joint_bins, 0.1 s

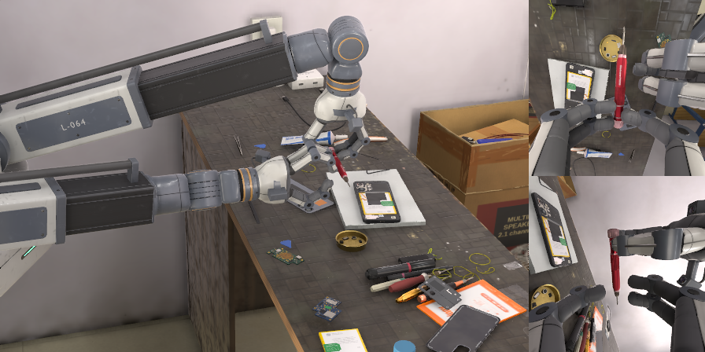R joints -45 83 135 62 15 -50, 645 351 147, 85 53 1, 10 -16 98, 26, tips 0 -22 129, 12 21 131, -12 21 130. L joints 19 106 243 -10 -108 11, 632 407 153, -9 14 -99, -85 -53 0, 6, tips 0 14 129, 12 -9 130, -12 -10 130. Torso joints 440. Camera 944 -1046 875, -26 85 -46, 95 30 1

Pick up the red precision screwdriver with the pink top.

128 128 130 128 128 128 45 128 131 128 128 126 128 128 127 128 128 128 128 128 128 128 0 128 128 128 128 128 128 128 128 128 128
